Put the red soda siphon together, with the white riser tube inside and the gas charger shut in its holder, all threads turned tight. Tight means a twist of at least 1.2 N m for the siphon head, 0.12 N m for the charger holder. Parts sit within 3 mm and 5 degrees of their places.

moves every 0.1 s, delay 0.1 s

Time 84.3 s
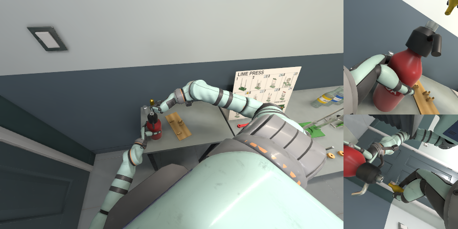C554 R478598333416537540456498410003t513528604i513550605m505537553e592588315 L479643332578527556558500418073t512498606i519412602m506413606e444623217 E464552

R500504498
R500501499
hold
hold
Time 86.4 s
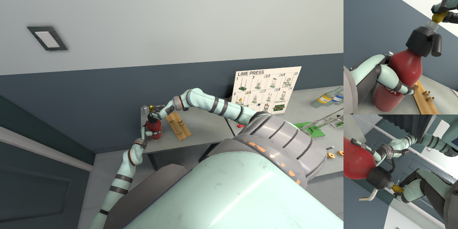C554 R477606333415533541458503409003t512528604i513550605m505537553e590594311 L480643332578527556558500418073t512498606i519412602m506413606e444623217 E464552

R500499499500500500500i500501500
Rt501498500i500501500
Rt501498500i500502500
Rt501494500i500505500m500500501
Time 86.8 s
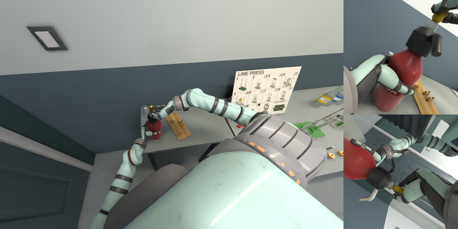C554 R477606332414532540458502409006t512526604i513552606m505537553e590594310 L480643332578527556558500418073t512498606i519412602m506413606e444623217 E464552

Rt500489500i499511500m500499504
R503497497t500485500i499515500
R507495495t500483500i500518500m500500505
R513493493t500484500i500515500m500500505
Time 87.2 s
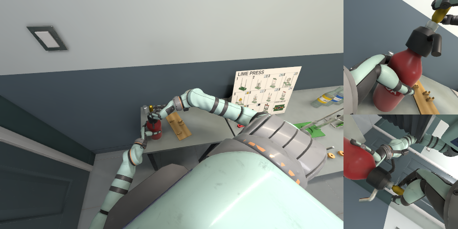C554 R478606332414533540458502409020t512516605i512562606m505536556e591594310 L480643332578527556558500418073t512498606i519412602m506413606e444623217 E464552

R518490491500500499500m500500505
R519483492497503497500
R515475496494506495500
R504468505491507493500
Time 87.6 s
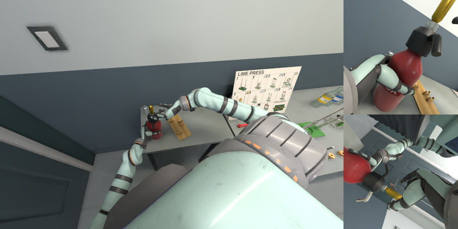C554 R485601329416535541456501410043t512501605i512577606m505536562e598588307 L479643332578527556558500418073t512498606i519412602m506413606e444623217 E464552

R494464514489509492500
R486468523488510491500e489452537
R480474528487510491500e479460537
R477485531487510491500
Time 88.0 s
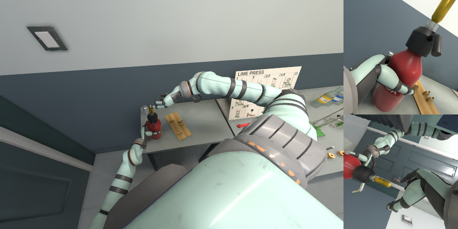C554 R485590334425549545446495416044t512500604i512577606m505536562e598568319 L479643332578527556558500418073t512498606i519412602m506413606e444623217 E464552

R476496532488510491500
R477507530488510491500
R477516528488511491500
R479523525488511491500
